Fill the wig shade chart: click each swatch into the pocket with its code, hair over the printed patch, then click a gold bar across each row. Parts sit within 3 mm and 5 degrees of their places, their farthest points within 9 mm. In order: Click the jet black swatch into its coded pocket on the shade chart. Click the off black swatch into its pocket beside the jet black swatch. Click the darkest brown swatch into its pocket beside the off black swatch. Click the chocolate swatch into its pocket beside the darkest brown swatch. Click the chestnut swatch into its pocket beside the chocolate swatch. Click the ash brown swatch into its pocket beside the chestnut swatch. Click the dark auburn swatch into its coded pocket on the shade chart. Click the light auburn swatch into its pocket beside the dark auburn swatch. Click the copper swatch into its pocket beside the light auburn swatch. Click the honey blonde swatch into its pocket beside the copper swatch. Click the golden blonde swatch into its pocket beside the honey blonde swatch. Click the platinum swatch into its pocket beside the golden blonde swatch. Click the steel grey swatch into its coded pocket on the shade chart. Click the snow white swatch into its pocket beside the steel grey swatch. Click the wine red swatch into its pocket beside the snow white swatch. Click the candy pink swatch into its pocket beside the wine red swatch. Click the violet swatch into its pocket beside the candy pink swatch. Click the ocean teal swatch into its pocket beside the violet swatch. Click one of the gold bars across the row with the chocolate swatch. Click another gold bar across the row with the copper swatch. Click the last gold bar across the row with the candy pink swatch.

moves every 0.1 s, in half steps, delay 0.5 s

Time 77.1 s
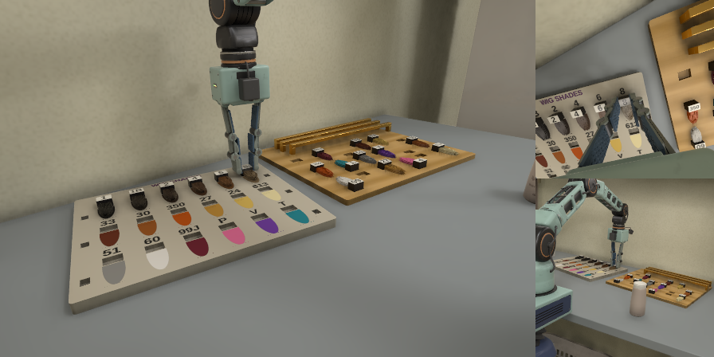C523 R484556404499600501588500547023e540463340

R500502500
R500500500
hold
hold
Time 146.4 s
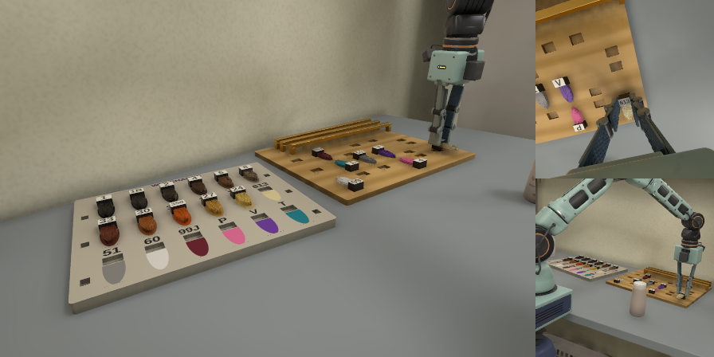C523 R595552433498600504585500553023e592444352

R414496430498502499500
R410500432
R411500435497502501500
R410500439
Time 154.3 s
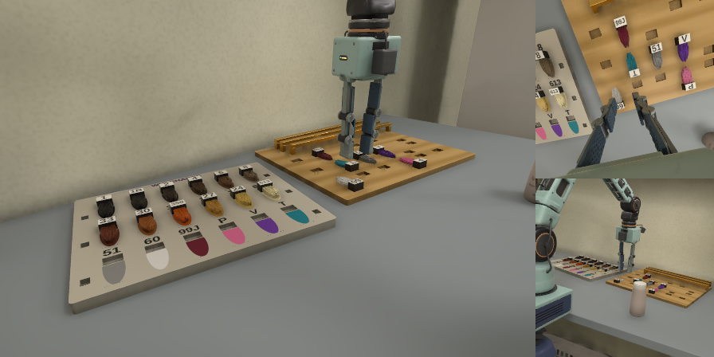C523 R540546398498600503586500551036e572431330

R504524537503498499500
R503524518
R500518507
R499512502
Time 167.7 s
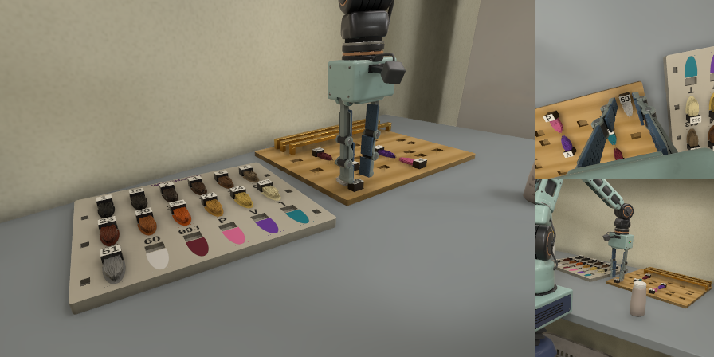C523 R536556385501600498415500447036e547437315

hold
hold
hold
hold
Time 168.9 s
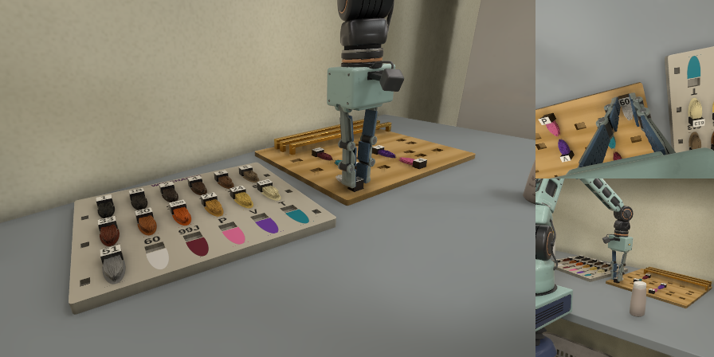C523 R536555385501600498415500447023e547437315

R430492462499422502500
R423498458499416502500
R424500456499414502500
R424500456499414502500
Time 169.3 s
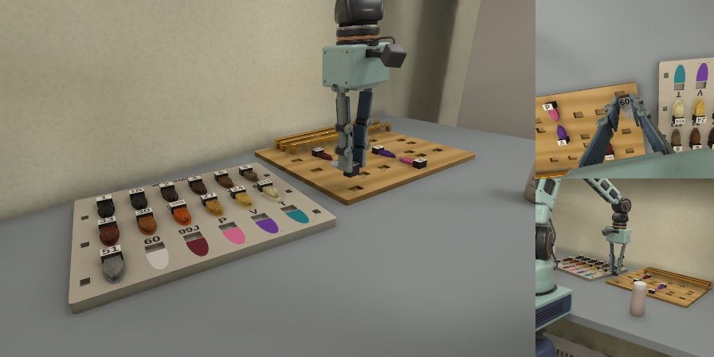C523 R530547382502600498428500431023e550433311

R424500459499416502500
R425500457499416502500
R425500457499414502500
R425500457499414502500
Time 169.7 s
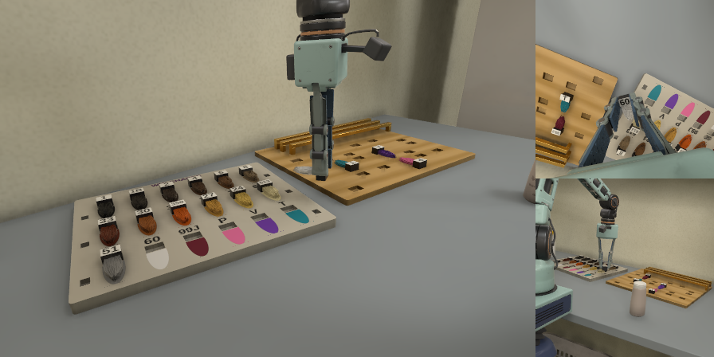C523 R515546373502600500482500402023e550433308

R425502457499414502500
R423502458499414502500
R423500458498416503500
R425500457499416502500
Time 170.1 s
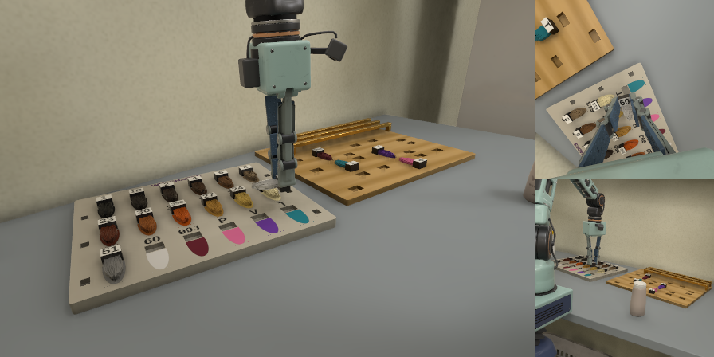C523 R498546364502600501544500410023e548434307

R425500457499414502500
R424504456497414501500
R426508460497418501500
R438514464499428502500
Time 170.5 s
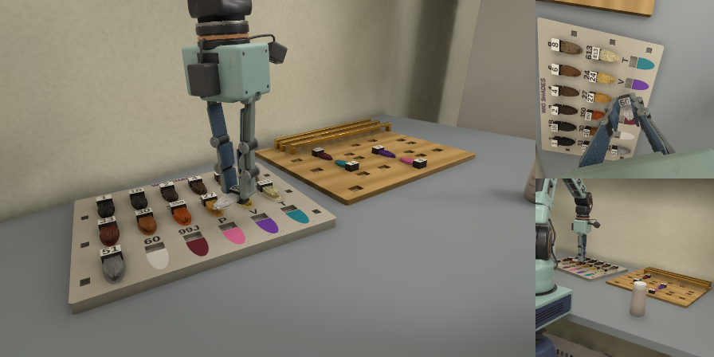C523 R481546355501600501590500455023e544437307

R453520473499446502500
R469524482499466502500
R484526491499482502500
R493520496499492502500
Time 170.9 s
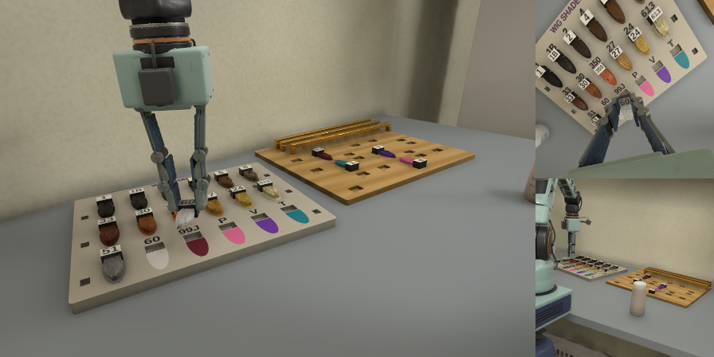C523 R465547346500600501598500518023e537443309

R498514499
R500508500
R502504501
R502502501
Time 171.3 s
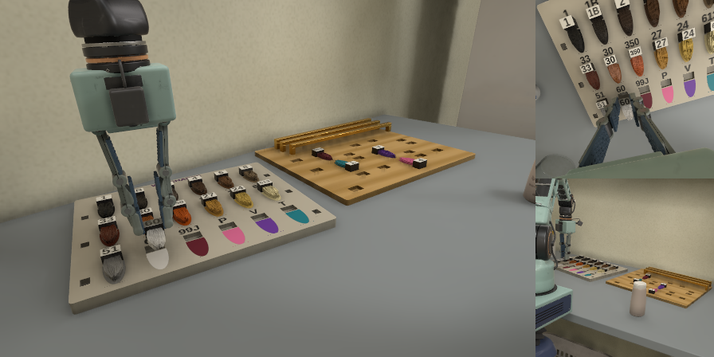C523 R457552341500600500589500545023e533448311

hold
hold
hold
hold
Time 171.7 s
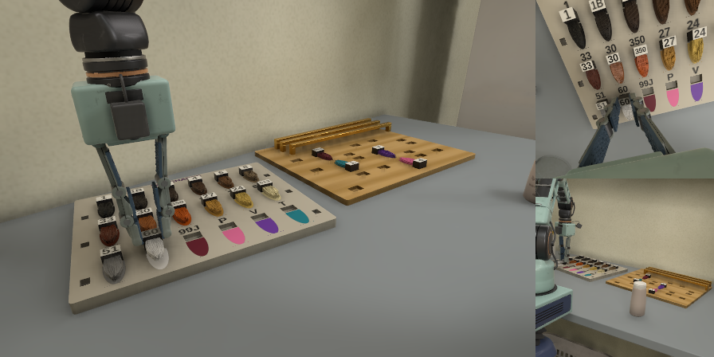C523 R457554341499600500589501546023e532449311

R500502500
R500504500
R502512501
R502518501
R500514500
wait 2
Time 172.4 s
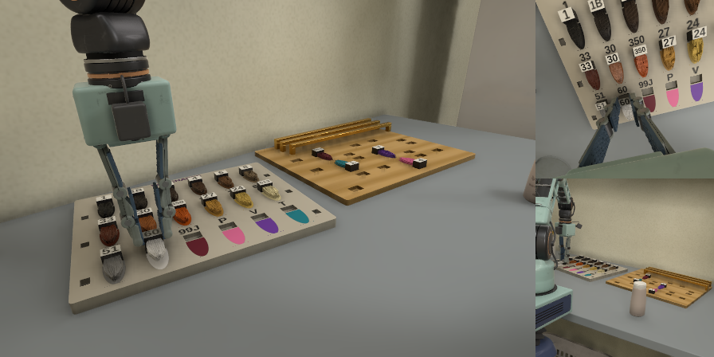C523 R457554341499600500589501546023e532449311

R500502500
R500498500
hold
hold
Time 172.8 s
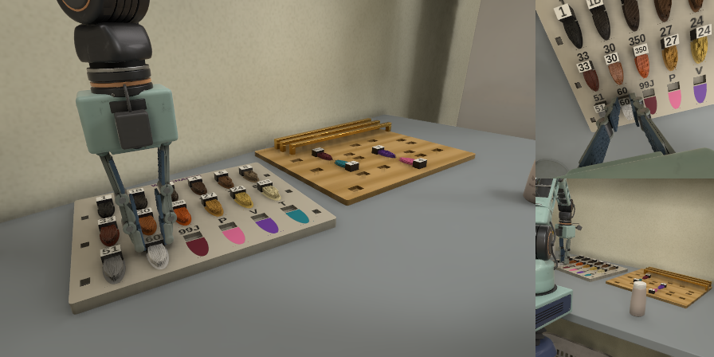C523 R457556341499600500589501546023e532450311

R500498500502500501513
hold
hold
hold
hold
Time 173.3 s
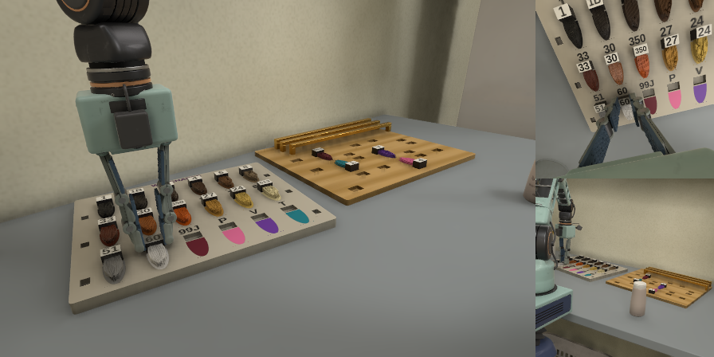C523 R457556341499600500589501546023e532450311

hold
R500494500
R500484500
R500472504
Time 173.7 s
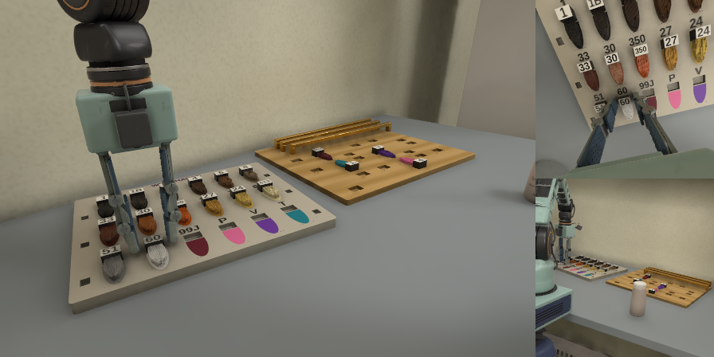C523 R457556341499600501589501546036e532450311

R501466510
R503466527
R507474548
R510482570500498500500
R514490591
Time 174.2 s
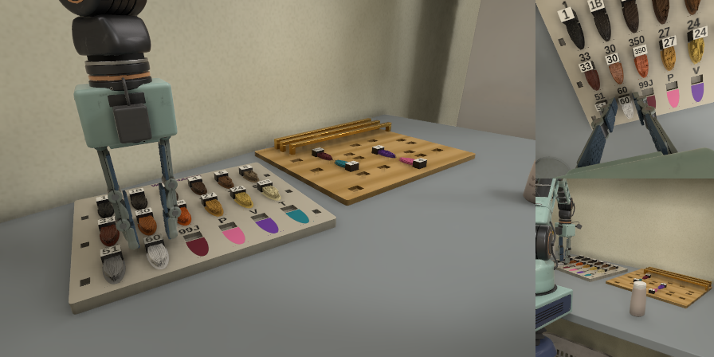C523 R457552342499600501589501546036e533448311

R518496605500498500500
R522500610500498500500
R526502603
R530500600503498499500
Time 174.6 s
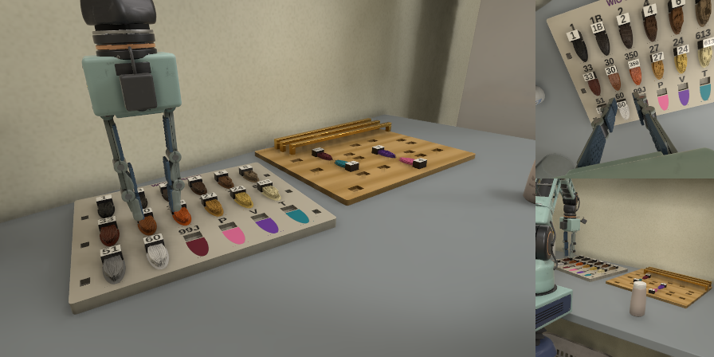C523 R459546354499600501588501547036e534449315

R535500596
R540500592502498501500
R549500588502498501500
R553500584502498501500
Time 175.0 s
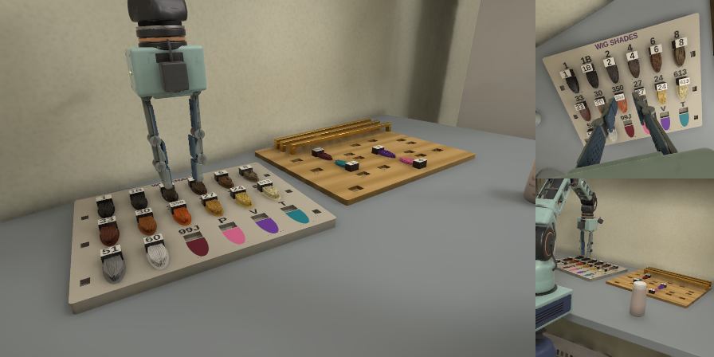C523 R465546377499600501588501548036e535455326

R560500576502498501500
R567500573502498501500
R572500567502498501500
R579500564
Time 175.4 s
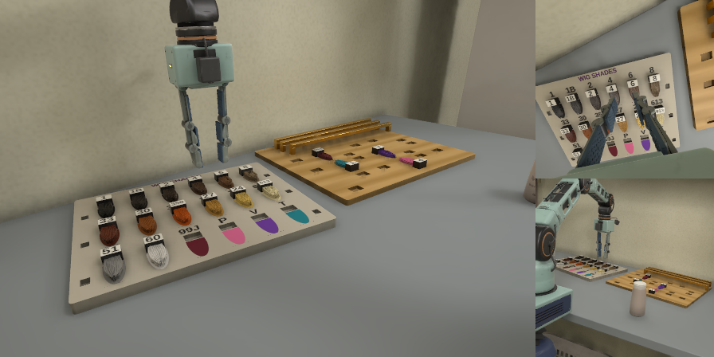C523 R473546395499600501587500549036e538460337

R585500560503498499500
R590500556
R593502551500498500500
R597502549500498500500
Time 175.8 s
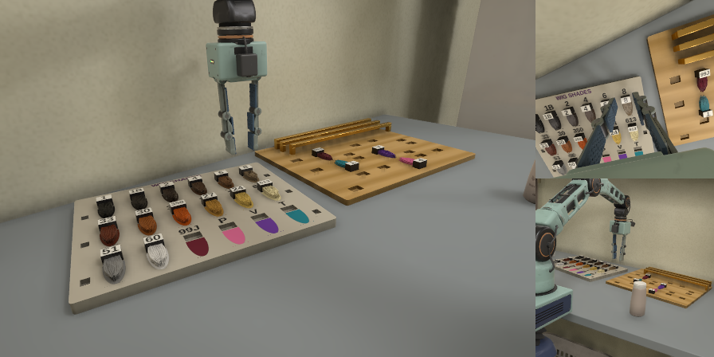C523 R487546411498600502586501551036e545460344

R590508545
R574516536502498501500
R552522523
R531524513
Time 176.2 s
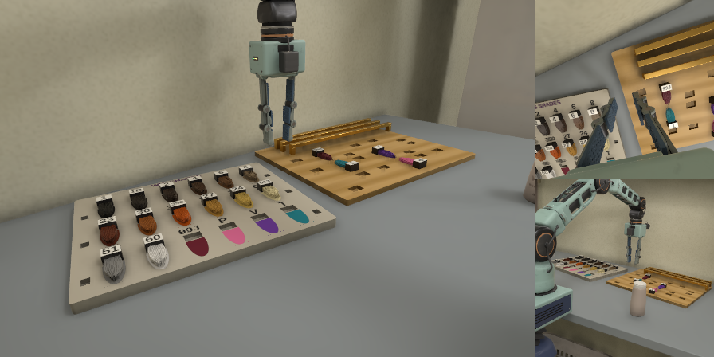C523 R507546423498600503586500552036e555457349

R515522506
R505518503
R500510500
R498506499
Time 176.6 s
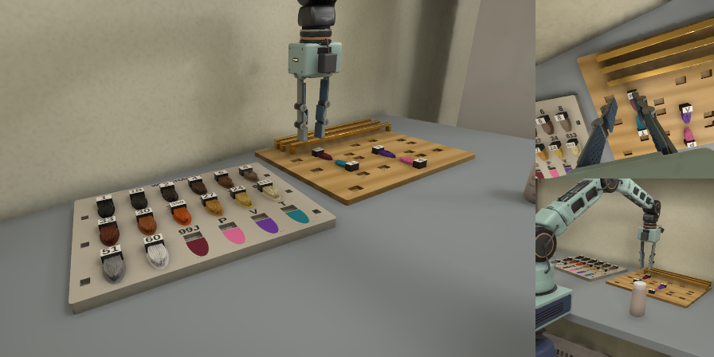C523 R523550431497600504585501553036e563456353

hold
hold
hold
hold
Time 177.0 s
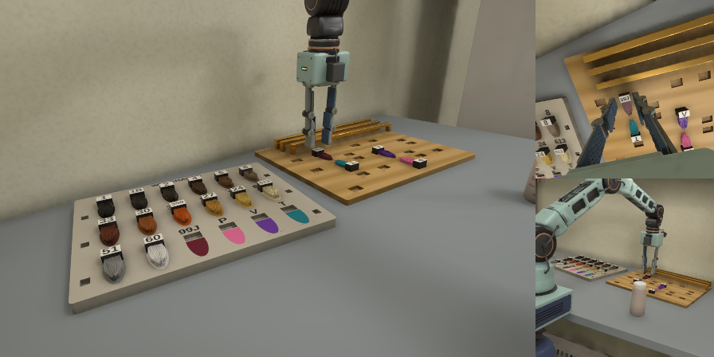C523 R525553432497600504585500553036e563457354

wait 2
R500506500
R500512500
R500514500
R500514500
R500510500
R500508500
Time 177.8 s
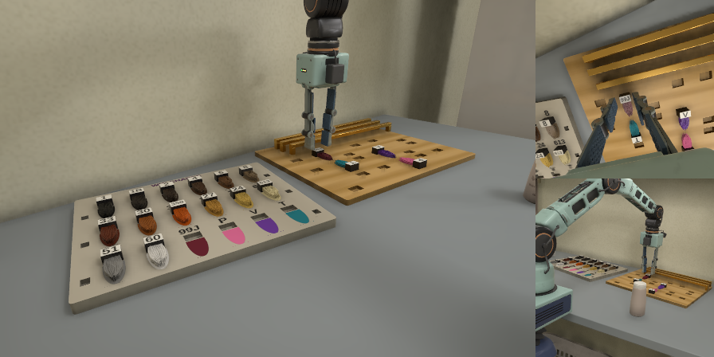C523 R525554432497600504585500553036e563457354

hold
R500502500500500500464
hold
hold
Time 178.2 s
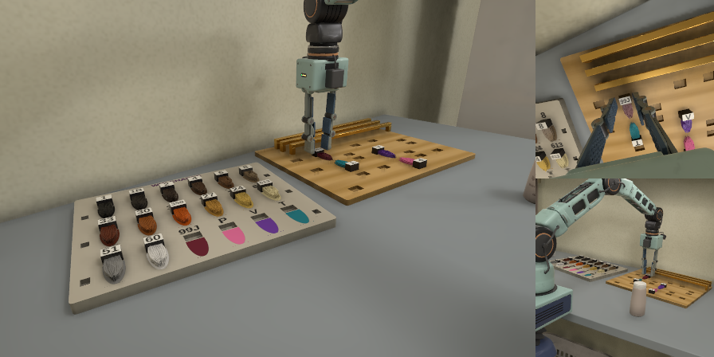C523 R525557432497600504585500553036e562458355

hold
hold
hold
hold
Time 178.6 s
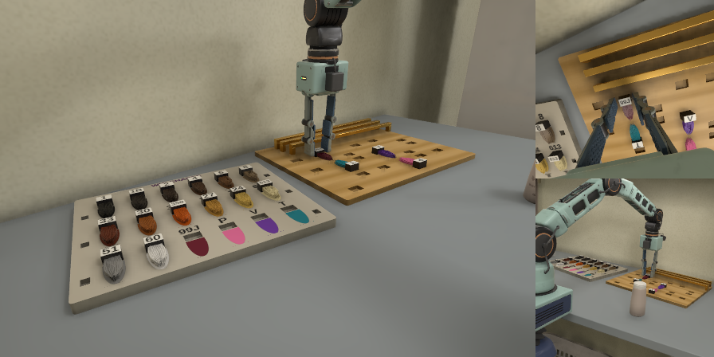C523 R525557432497600504585500553033e562458355

hold
R500492500
R500482500
R498470499
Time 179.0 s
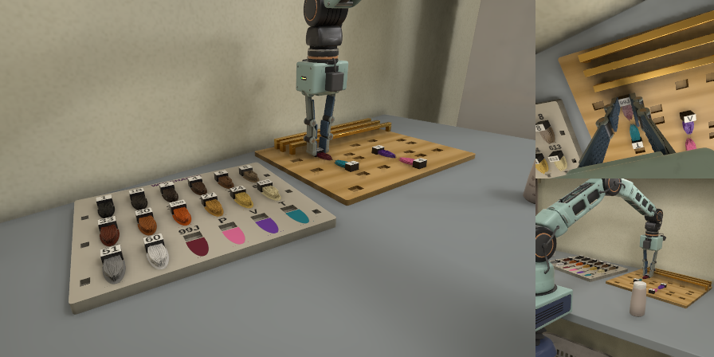C523 R525557432497600504585500553023e562458355

R491462495
R475462488
R456468480499500497500
R435478469499502497500
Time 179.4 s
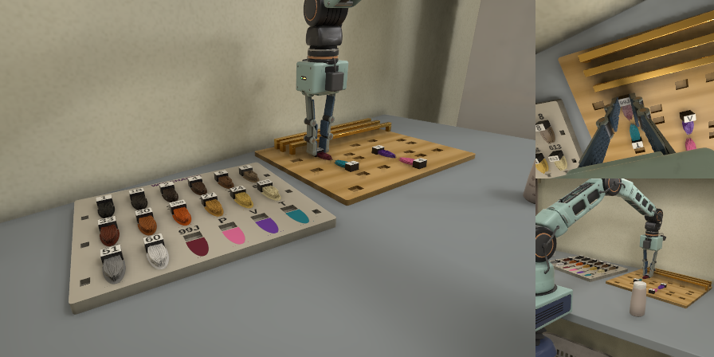C523 R525556432497600504585500553023e563458354

R414488457
R404496450498502499500
R406500446
R409502441499502502500
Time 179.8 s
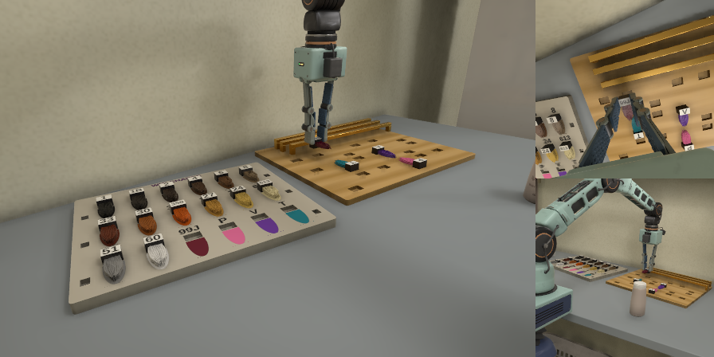C523 R521549430497600504585500553023e561456352

R417498436499502502500
R424498431499502502500
R432500429499502502500
R441500422497502501500
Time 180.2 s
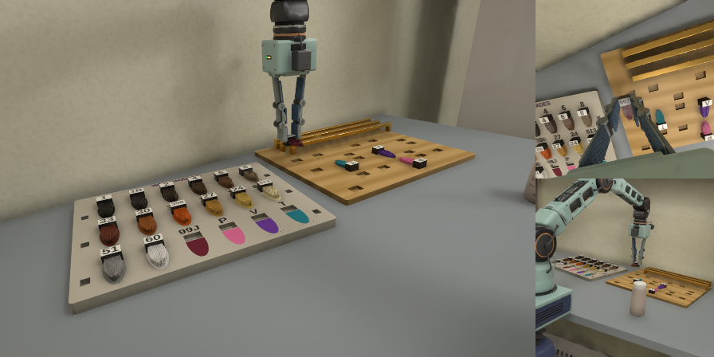C523 R503546420499600503586499552023e551458347

R449500416498502499500
R458500412498502499500
R466500407498502499500
R472498403
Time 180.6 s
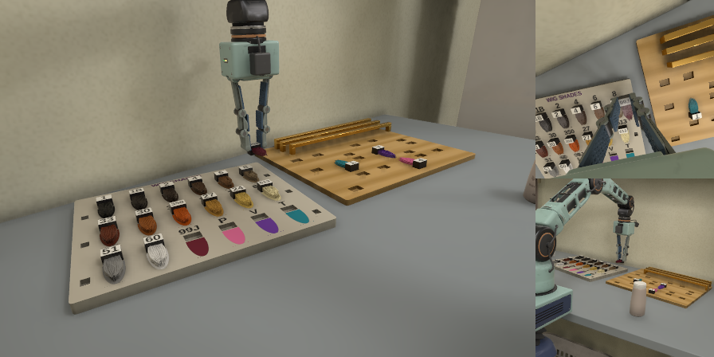C523 R485546406498600503586500550023e544458341

R478500398498502499500
R486500393498504499500
R491502391
R494508398
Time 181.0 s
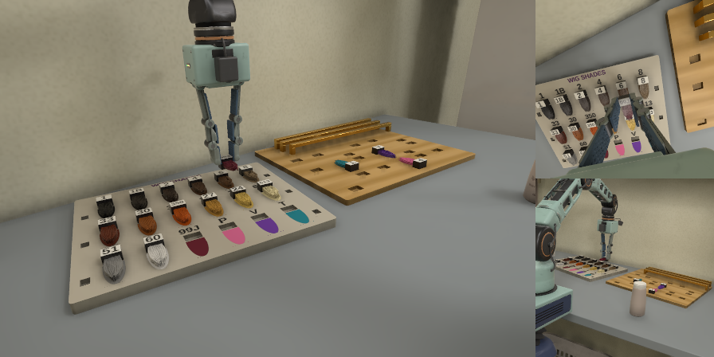C523 R474546388499600502587500549023e540453331

R497518417498502499500
R498524443
R499526465
R500522484
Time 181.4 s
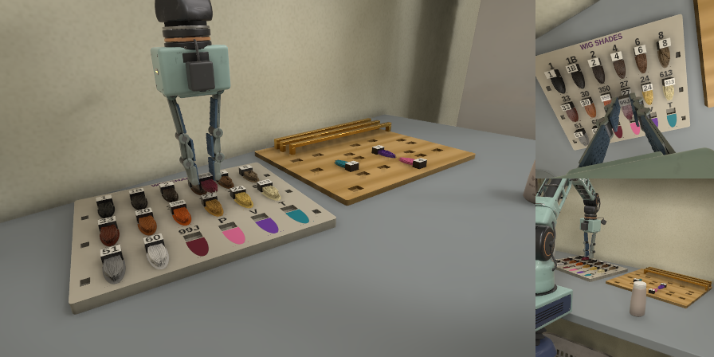C523 R470547365499600501588500547023e540445319

R500518496
R500510500
R500506500
hold
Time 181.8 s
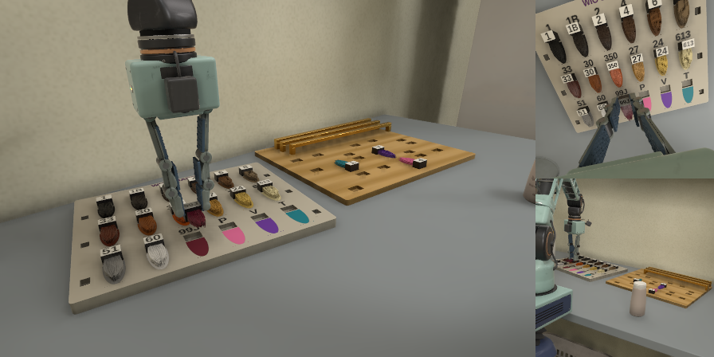C523 R469551349499600501589500546023e540442313

hold
hold
hold
hold
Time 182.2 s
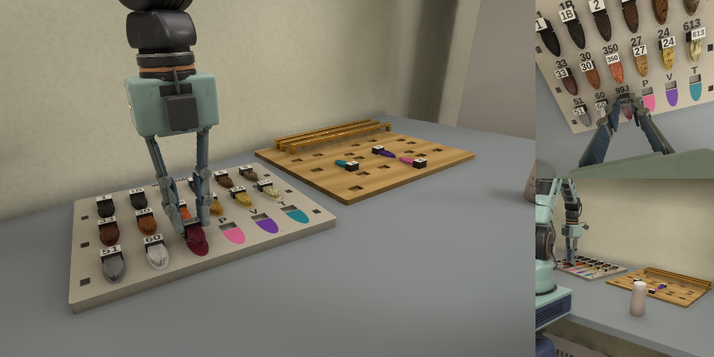C523 R469554347499600500589500546023e539443313

hold
R499502502
R499504502
R500512500
R503518499
R502514501
R500506500
R500506500
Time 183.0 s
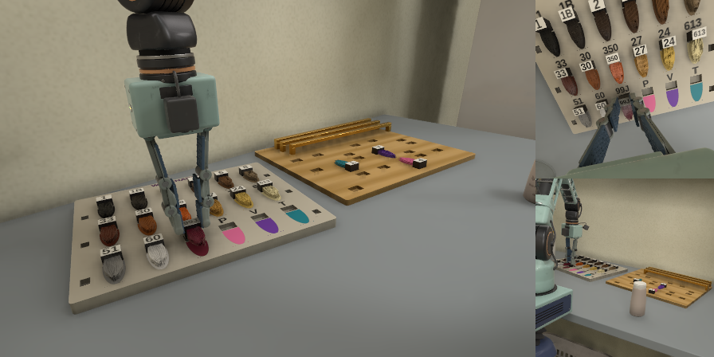C523 R469554347499600500589500546023e539443313

hold
R500508500
R500520500
R501534498
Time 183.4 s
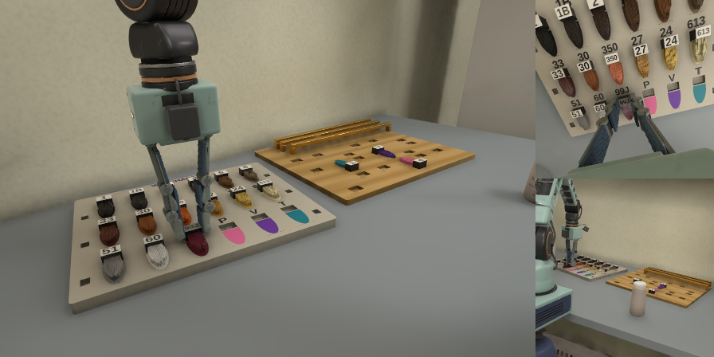C523 R469556347499600501589501546023e538444314

R503542499
R503544499
R502534501
R500522500
R500510500
R500502500
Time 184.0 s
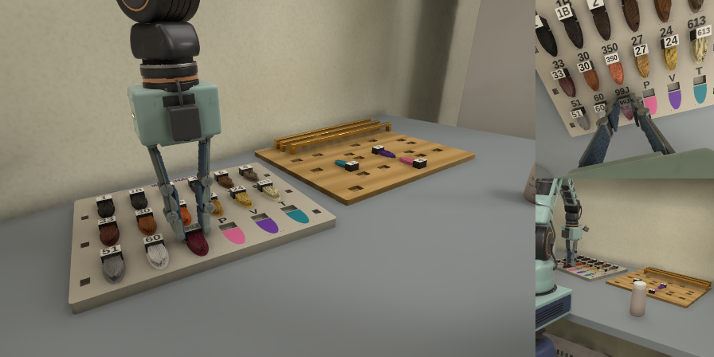C523 R469557347498600501589501546023e538444314

R500500500
hold
hold
R500498500
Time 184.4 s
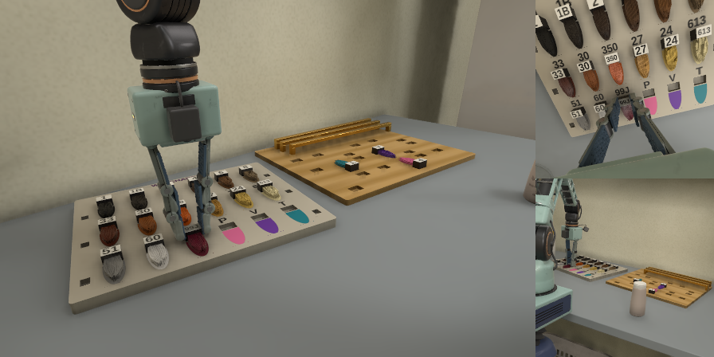C523 R469557347498600501589501546023e538444313

hold
R500496500
hold
hold
R500500500
hold
hold
hold
R500500500500500500513
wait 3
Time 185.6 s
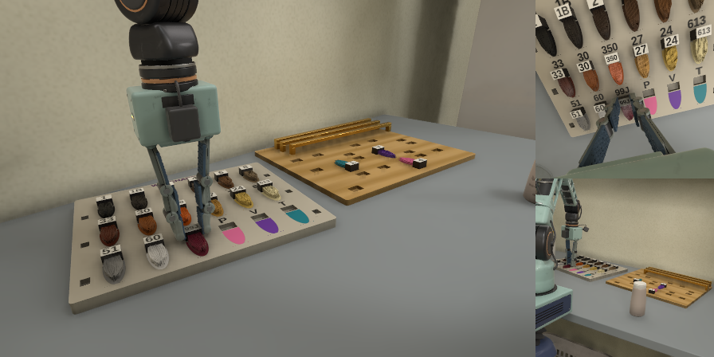C523 R469557347499600501589500546023e538444313

R500496500
R500484500
R502472501500502500500
R509466505500506500500
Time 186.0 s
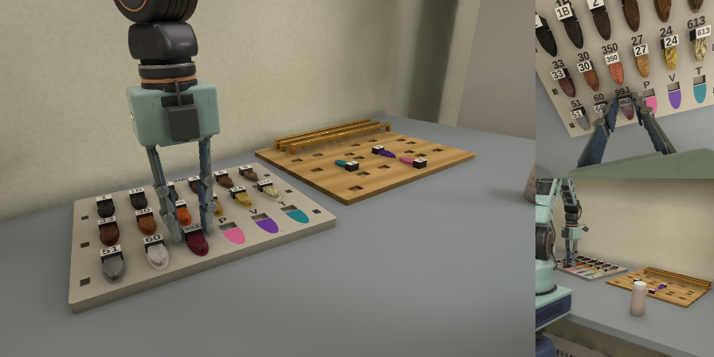C523 R469556347499600501589500546036e538444313

R519466511500514500500
R535472520500530500500
R554478531498546499500
R575486546500562500500
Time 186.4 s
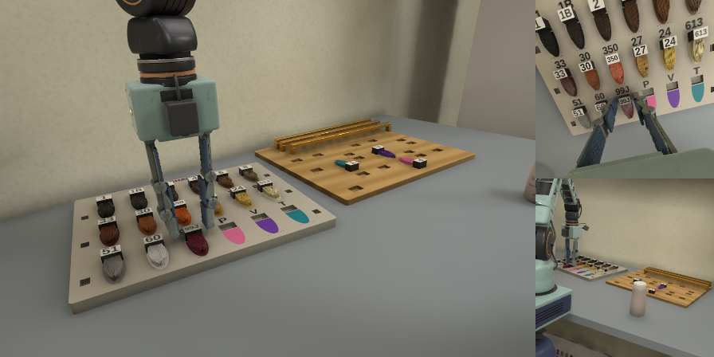C523 R469553348499600501589500546036e539443313

R587494553500572500500
R593498556501578498500
R593500556501578498500
R593500556501578498500
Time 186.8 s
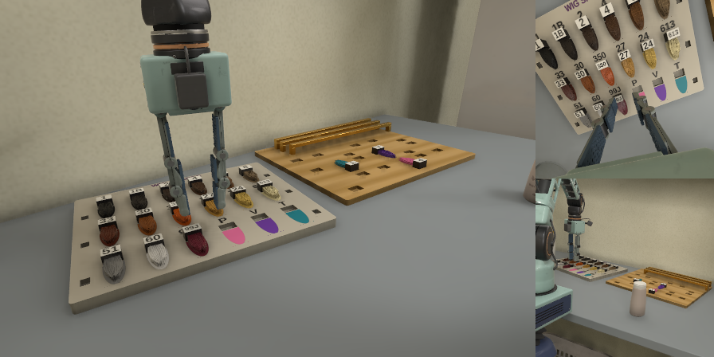C523 R477547352499600501597501526036e545438312

R592500553501576498500
R591500555501576498500
R591500555501576498500
R591500555501578498500
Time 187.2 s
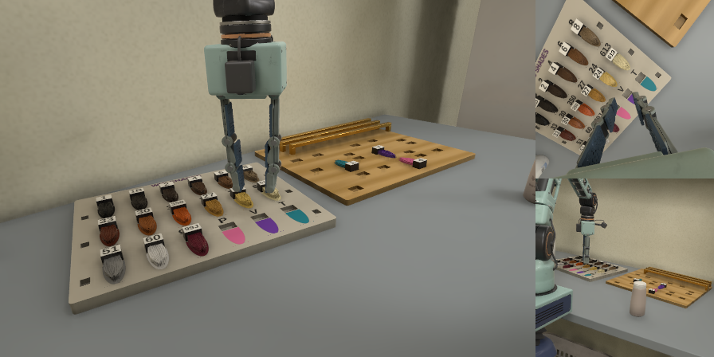C523 R496546364499600501595501469036e552432312

R593500556501578498500
R591500555501576498500
R592500553499576497500
R591500555499576497500
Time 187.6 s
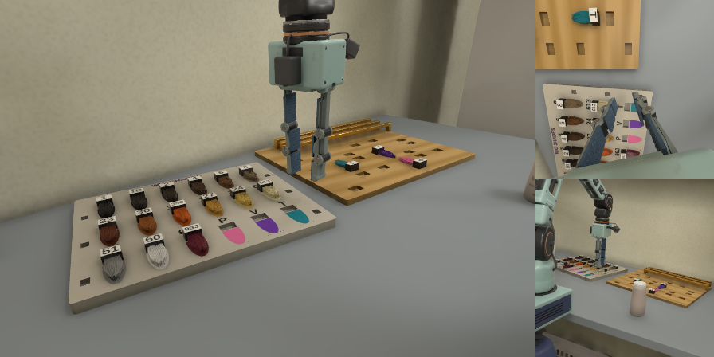C523 R517546375500600501562501422036e558430313

R590500556501576498500
R591500555501576498500
R591500555501576498500
R591504555501576498500
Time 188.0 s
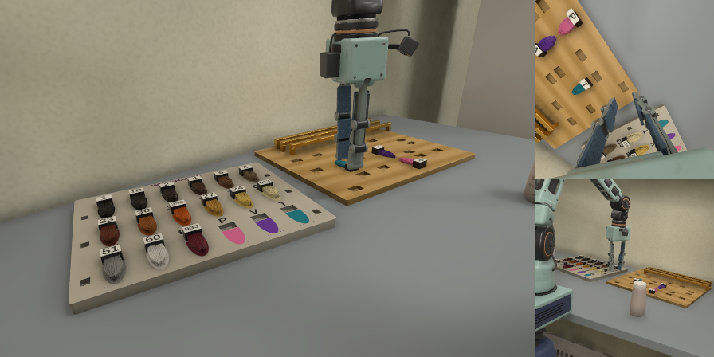C523 R537546387501600500508500400036e560430317

R587508550501572498500
R571516541501558498500
R549522531501542498500
R530526520501526498500
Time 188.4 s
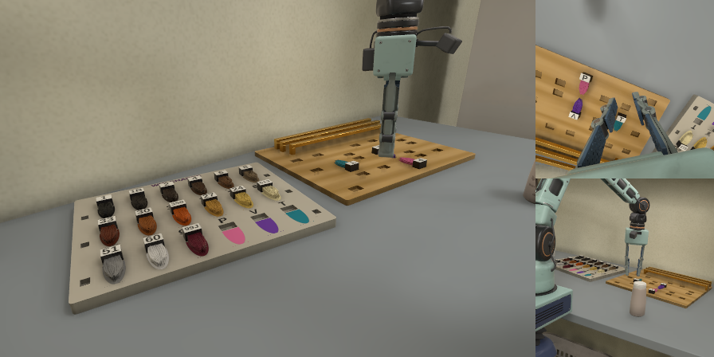C523 R557546399502600499452500412036e560433324

R516522509500512500500
R505516503500504500500
R502512501
R500508500
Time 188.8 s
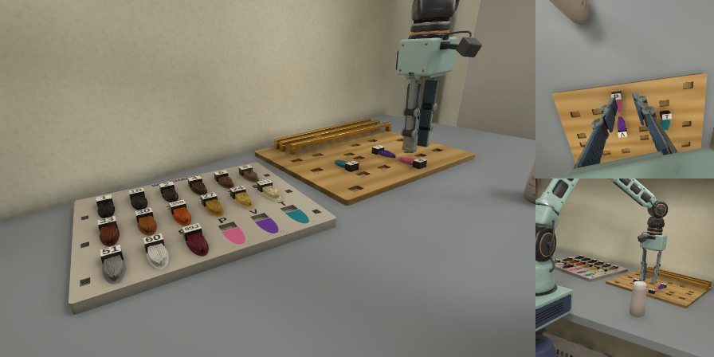C523 R573549408501600498418500442036e560439333

hold
hold
R498500499
hold
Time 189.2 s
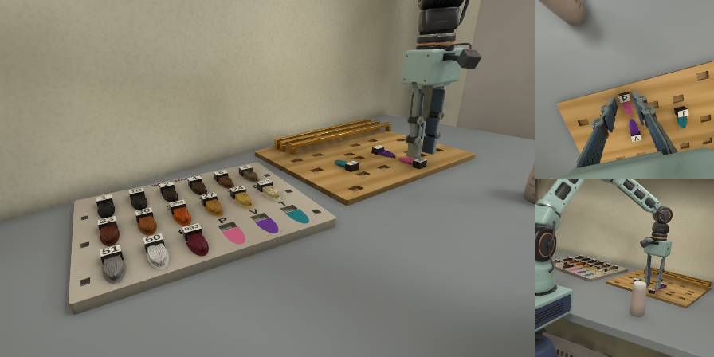C523 R575553410501600497415500447036e560441336

hold
hold
R500506500
R500512500
R500516500
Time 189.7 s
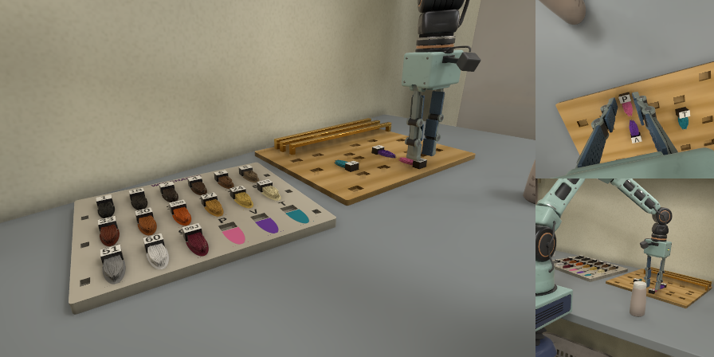C523 R575554410501600498415500447036e560441336

R500514500
R501512498
R501508498500500500464
hold
hold
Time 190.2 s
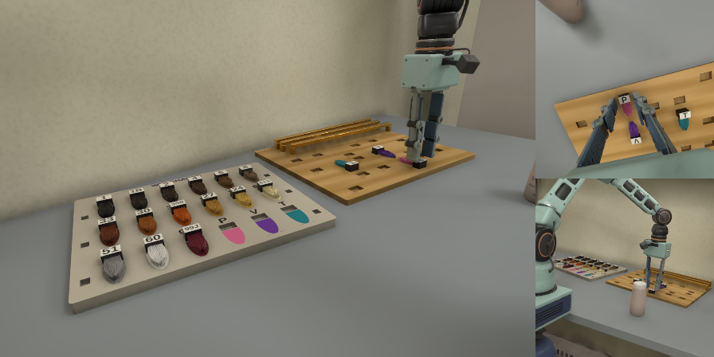C523 R574555410501600498415500447036e560442337

hold
hold
hold
R500498500
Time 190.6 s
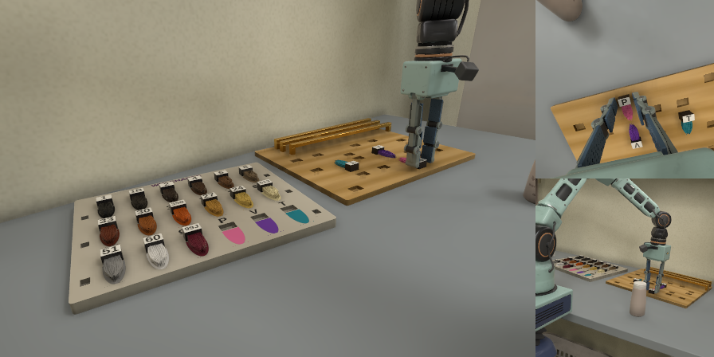C523 R575558409501600498415500447033e559442338

R500488500
R498476499
R493464496500496500500
R486460492500488500500
